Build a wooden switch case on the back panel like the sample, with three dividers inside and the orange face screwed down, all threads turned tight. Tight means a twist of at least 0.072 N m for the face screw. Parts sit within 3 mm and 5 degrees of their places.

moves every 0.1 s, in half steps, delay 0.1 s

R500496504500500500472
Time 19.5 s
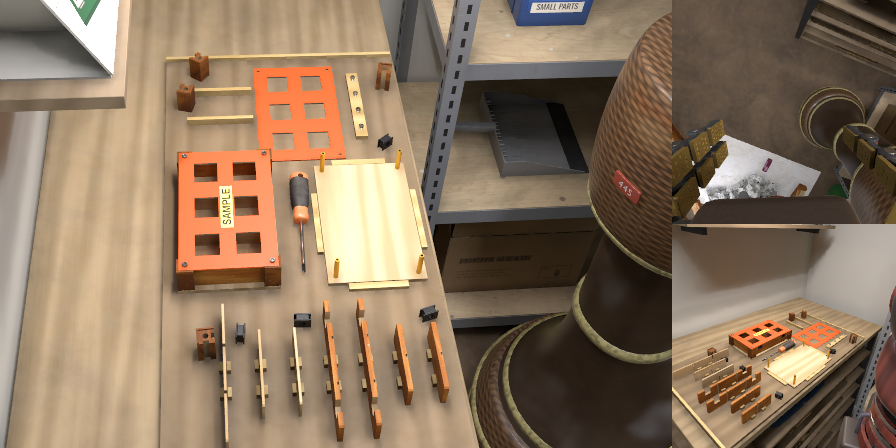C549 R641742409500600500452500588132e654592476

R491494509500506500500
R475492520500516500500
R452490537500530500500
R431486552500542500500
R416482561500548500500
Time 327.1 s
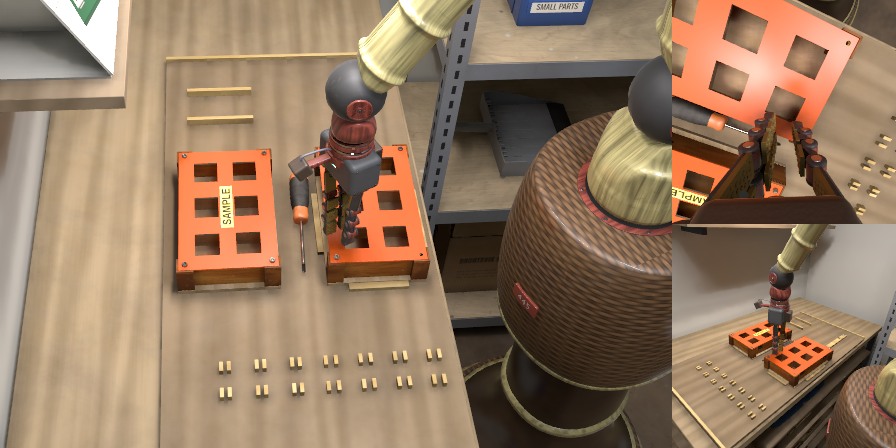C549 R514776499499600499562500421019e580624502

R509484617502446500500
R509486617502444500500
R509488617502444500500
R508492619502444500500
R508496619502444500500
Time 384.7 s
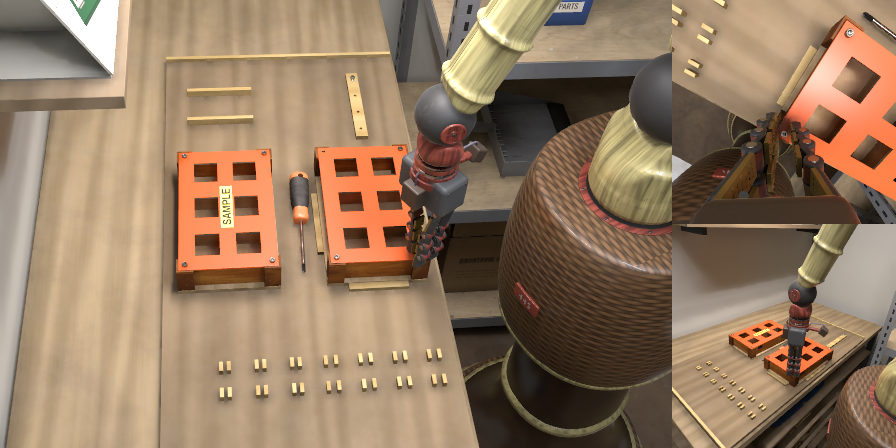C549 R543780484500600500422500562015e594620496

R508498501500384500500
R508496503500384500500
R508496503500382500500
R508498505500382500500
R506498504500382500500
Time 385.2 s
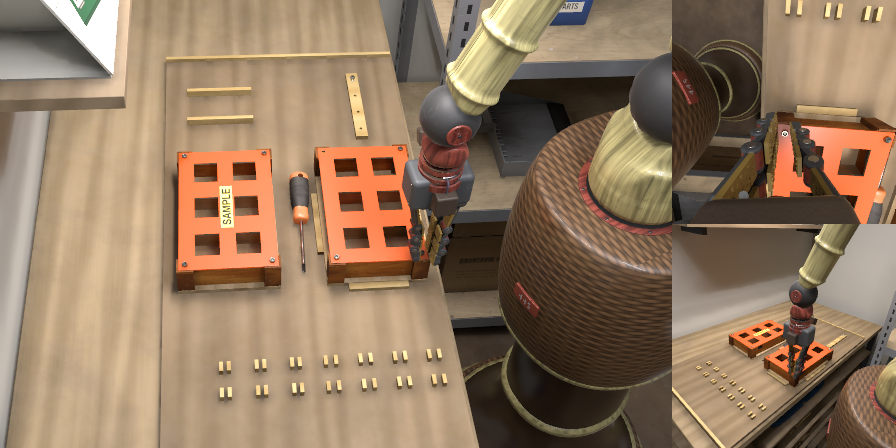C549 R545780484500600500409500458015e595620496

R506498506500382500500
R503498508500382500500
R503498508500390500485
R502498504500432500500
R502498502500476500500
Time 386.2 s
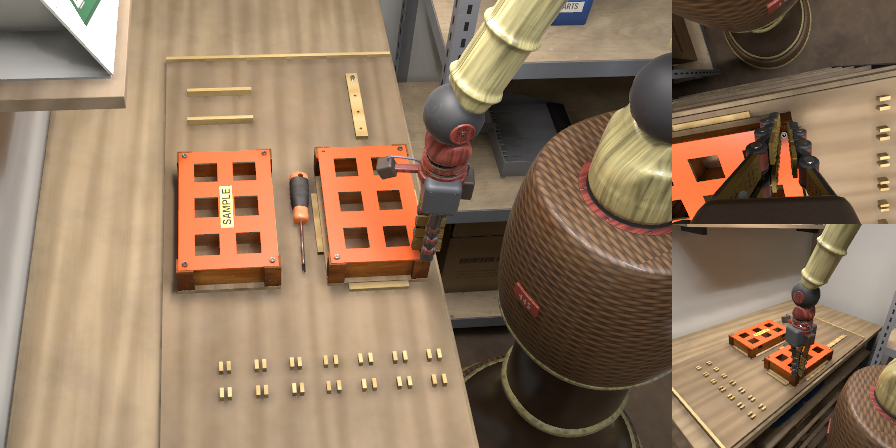C549 R546781486500600500495500400008e595619496

R502496502500508500500
R500496498500550500500
R500496496500594500500
R498496496498614500500
R498496496498616500500
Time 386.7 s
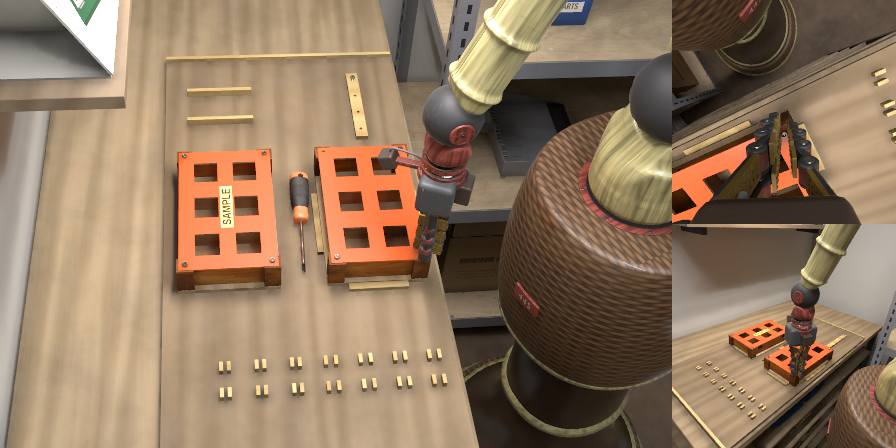C549 R546781485500600500450500414008e595620496

R496496496500618500500
R496496498500618500500
R496496498500618500500
R496496500500618500500
R496496502500618500500
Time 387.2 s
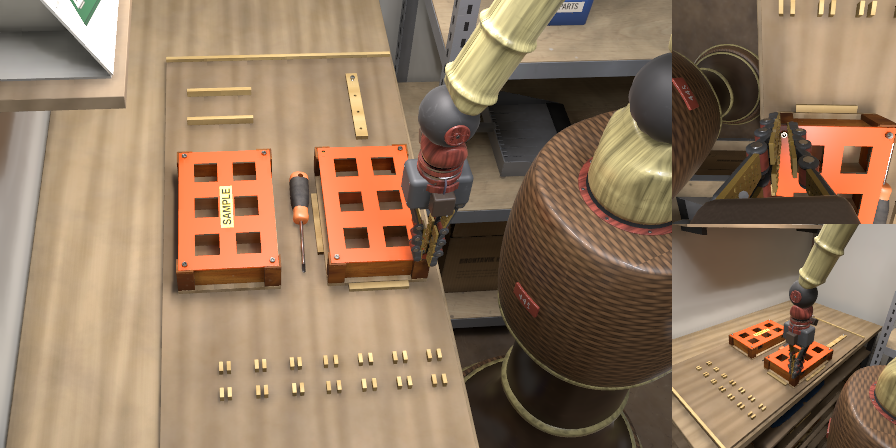C549 R544781484500600500400500507008e594620496

R496496504500618500500
R496496504500618500500
R496496506500618500500
R498496506500618500500
R499496508500618500500
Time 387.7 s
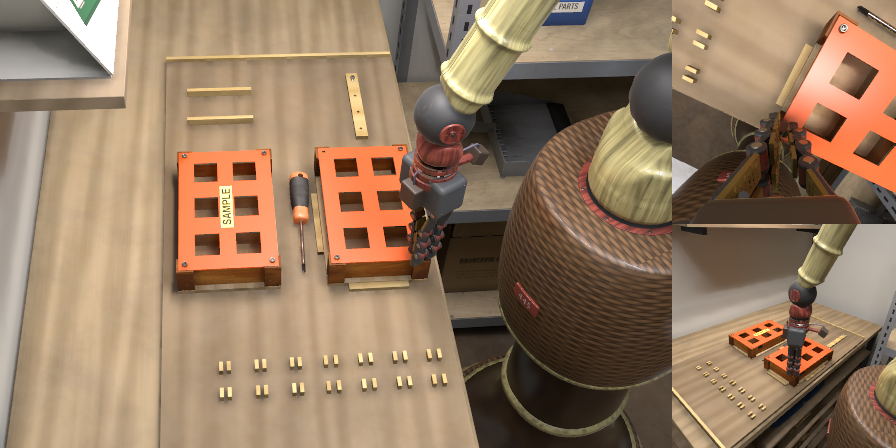C549 R543781485500600499462501593008e593620496

R499496508500618500500
R501496508502618500500
R504496506502618500500
R506496506500618500500
R506496506500618502500
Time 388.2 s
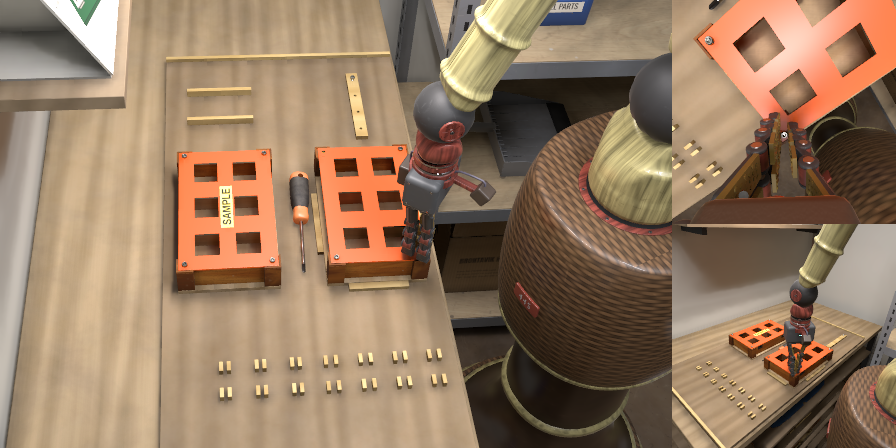C549 R543781487500600500574500567008e593620497

R506496504500618500500
R508496503500618500500
R508498503500618500500
R508498501500618500500
R506498500500618500500
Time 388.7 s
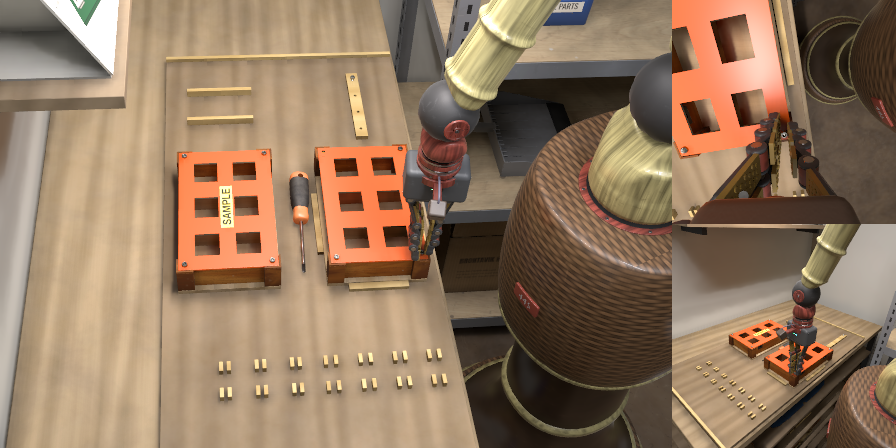C549 R545781487500600500596500473008e594620497

R506498498500618500500
R506496498500610500500
R504496500500568500500
R502496502500524500500
hold
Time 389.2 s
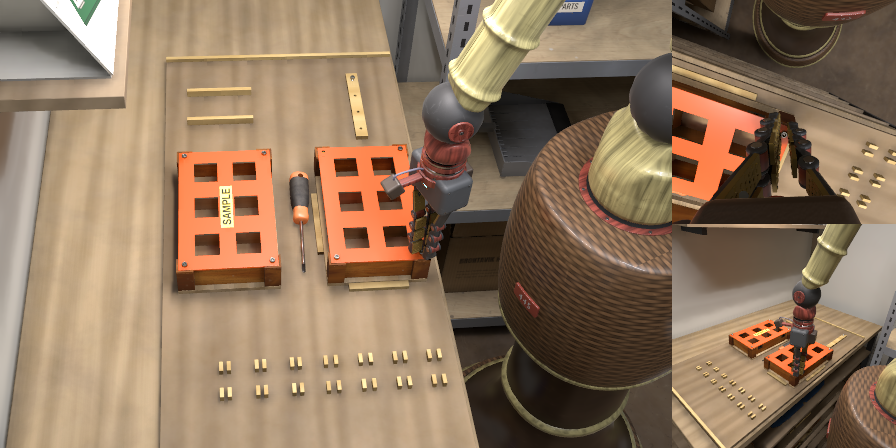C549 R546781486500600500543500410008e595619496

hold
R502496502500500500510
R502496502500500500507
hold
hold
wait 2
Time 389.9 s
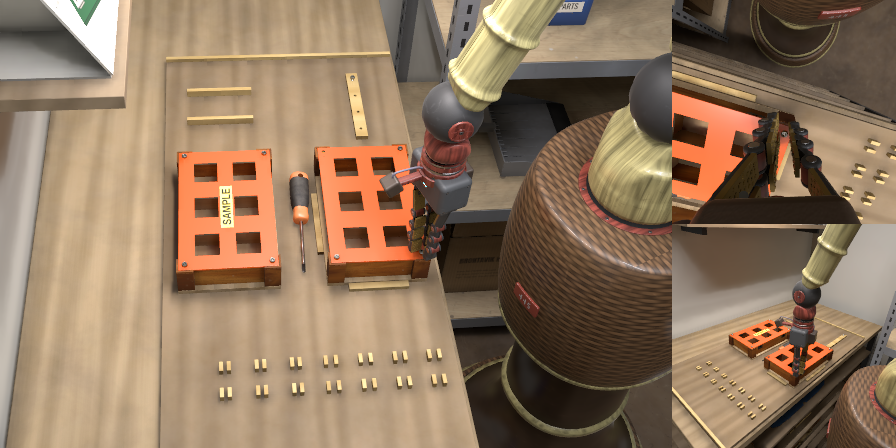C549 R546781487500600500542500409015e595619497

R500498500
R500496500
R502494502500492500500
R502494504500452500500
R498494506500408500500
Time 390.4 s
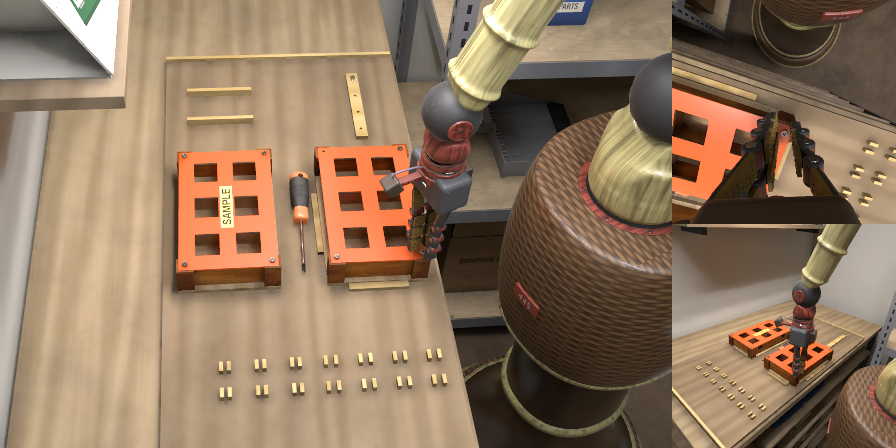C549 R546780487500600500556500417015e595619497

R496496506500386500500
R496498504500382500500
R496498502500382500500
R496498502500382500500
R496498500500382500500
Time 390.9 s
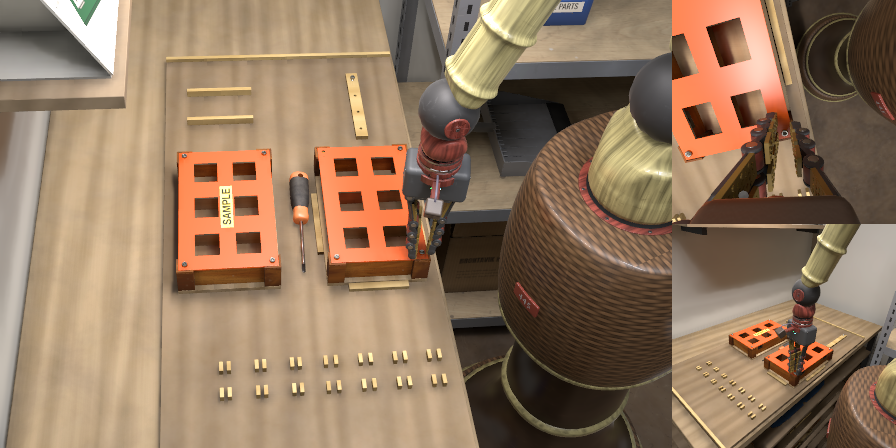C549 R544780487499600500599501512015e594619497

R496496498500382500500
R496496498500382500500
R498496496500382500500e500506498
R498498496500382500500
R500498496500382500500
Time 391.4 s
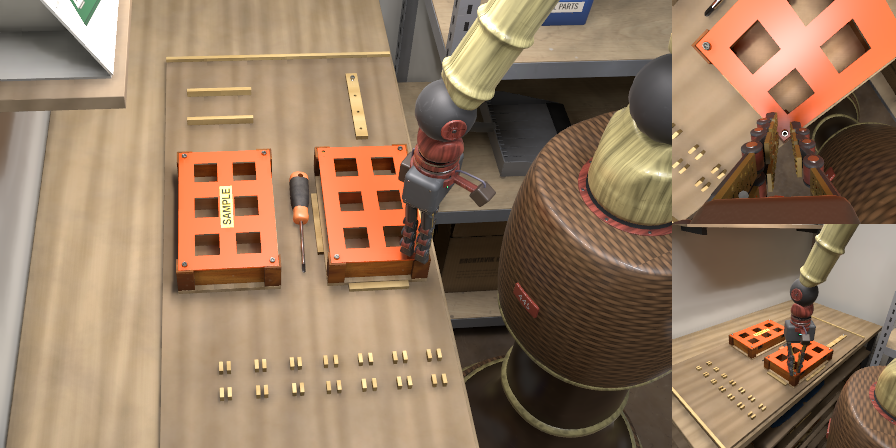C549 R543780486499600500533500594015e594620496

R500496494500382500500
R502498494500382500500
R504498496500382500500
R506498496500384500500
R506496496500384500500
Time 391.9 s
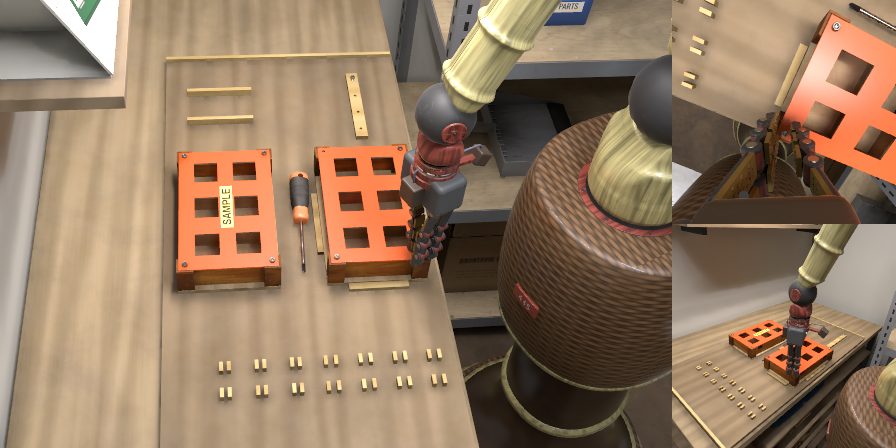C549 R543780484499600500423500564015e594620496

R508496499500382500500
R508498501500382500500
R508498503500382500500
R508498503500382500500
R508498505500382500500
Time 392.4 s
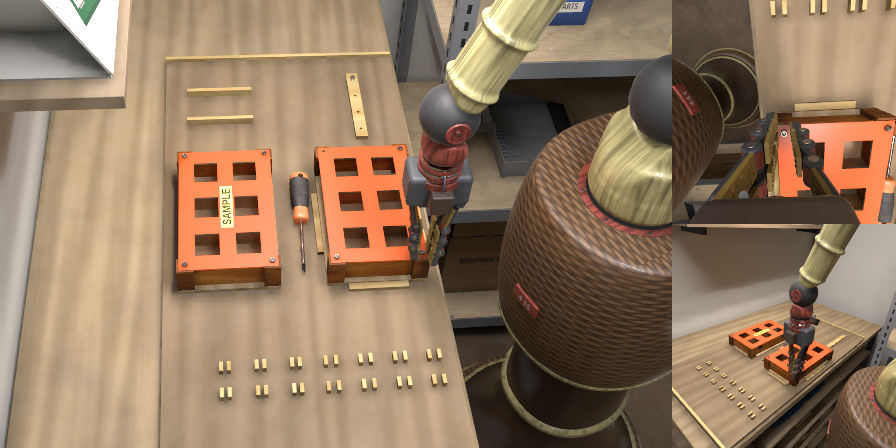C549 R545780484500600500409500459015e595620496

R508498505500382500500
R506498506500382500500
R503498508500382500500
R503498508500390500500
R504500504500432500500
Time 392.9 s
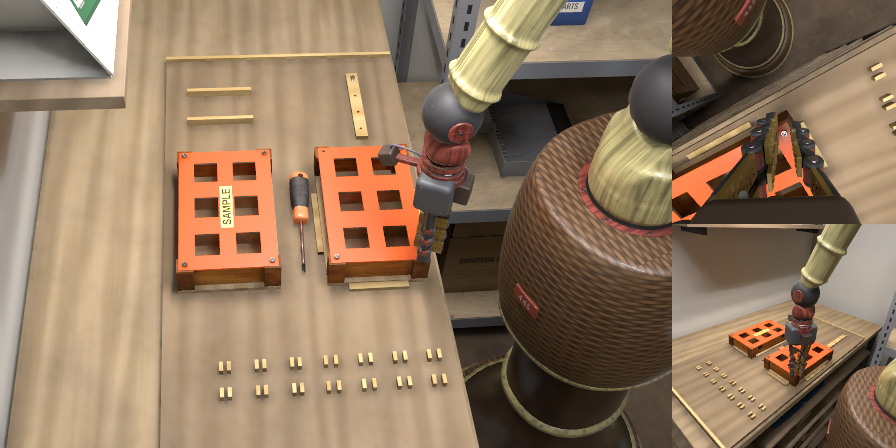C549 R546780486500600500484500401015e596620496

R502502502500476500485
hold
hold
hold
hold
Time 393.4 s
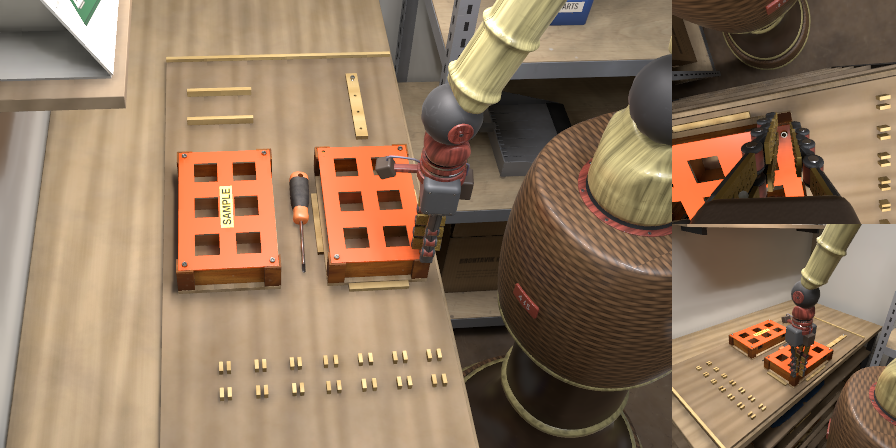C549 R546781486500600500494500400009e595620496

hold
hold
hold
R502496500500508500500
R500496498500550500500
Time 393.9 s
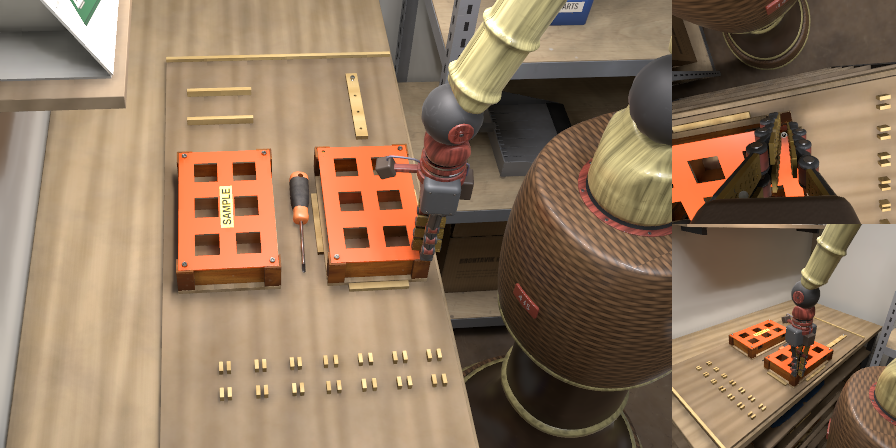C549 R546781486500600500492500400008e595620496

R500496496500594500500
R498496496500614502500
R498496496500616502500
R496496496500618500500
R496496498500618500500
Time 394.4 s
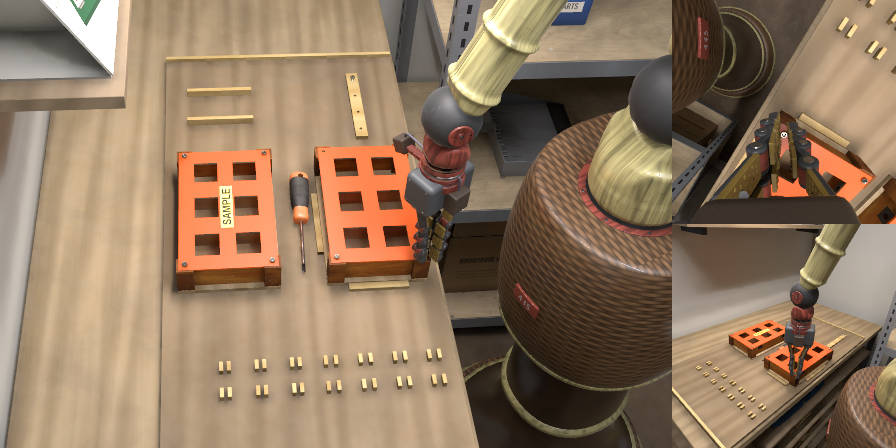C549 R545781484500600500411500454008e594620496

R496496500500618500500
R496496500500618500500
R496496502500618502500
R496496504500618502500
R496496504498618500500
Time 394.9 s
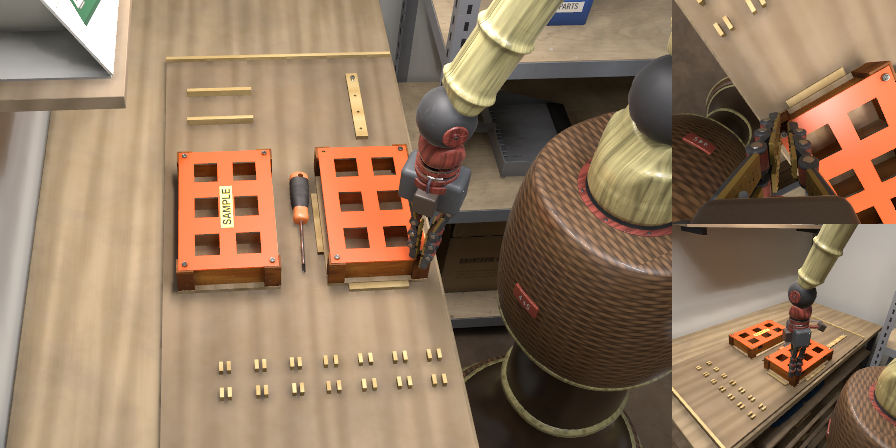C549 R543781484500600500419500559008e594620496

R498496506500618500500
R498496506500618500500
R499496508500618500500
R499496508500618500500
R501496508500618500500
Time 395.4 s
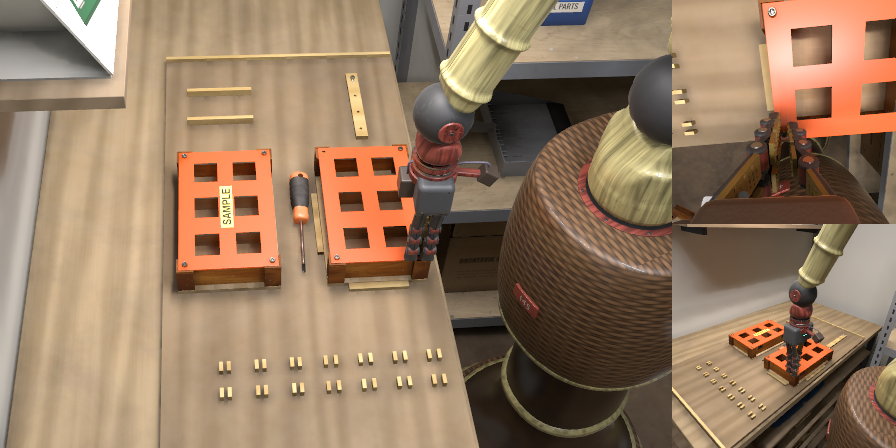C549 R543781486500600499518501598008e593620496

R504496506500618500500
R506496506502618500500
R506496506502618500500
R506496504500618500500
R508496505500618502500
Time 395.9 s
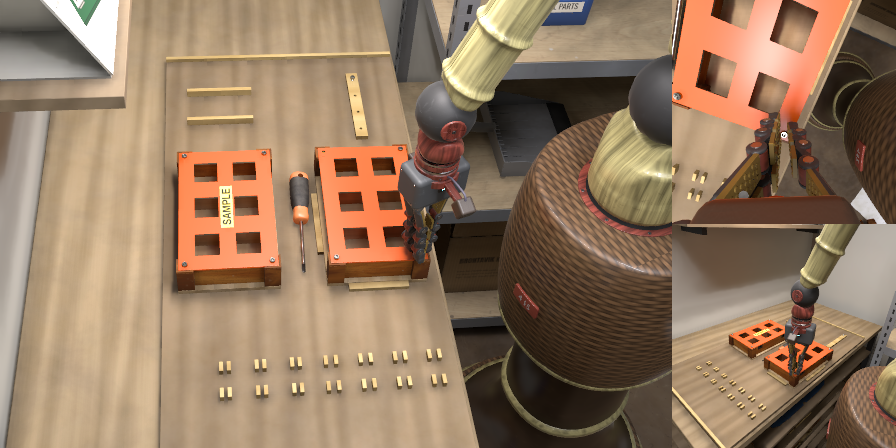C549 R544781487500600500596500527008e594620497

R508496503500618500500
R508496501500618500500
R506496498500618500500
R506496498500618500500
R506496498500610500500
